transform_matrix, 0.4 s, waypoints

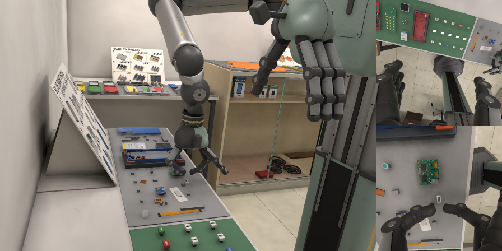R 388 -136 890, -1 0 -100, -99 13 1, 11, tips 0 -15 129, 23 103 129, 0 13 131, -23 103 129. L 409 198 1190, 0 0 -100, 0 -100 0, 126, tips 0 76 145, 23 -74 147, 0 -74 147, -23 -74 147. Base. Camera 769 556 1282, -45 -84 -30, -89 44 9
right matrix: -0.125 -0.992 -0.007 0.388 -0.992 0.125 0.000 -0.136 0.001 0.007 -1.000 0.890; gripper: 0.011; thumb: 0.000 -0.015 0.129; index: 0.023 0.103 0.129; middle: 0.000 0.013 0.131; ring: -0.023 0.103 0.129
left matrix: 1.000 0.000 -0.003 0.409 0.000 -1.000 0.002 0.198 -0.003 -0.002 -1.000 1.190; gripper: 0.126; thumb: 0.000 0.076 0.145; index: 0.023 -0.074 0.147; middle: 0.000 -0.074 0.147; ring: -0.023 -0.074 0.147
base: 0.000 0.000 0.000

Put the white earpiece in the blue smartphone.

right matrix: -0.127 -0.992 -0.003 0.387 -0.992 0.127 0.004 -0.138 -0.004 0.003 -1.000 0.866; index: 0.023 0.102 0.130; ring: -0.023 0.102 0.130
left matrix: 1.000 0.001 -0.002 0.409 0.001 -1.000 0.002 0.198 -0.002 -0.002 -1.000 1.190
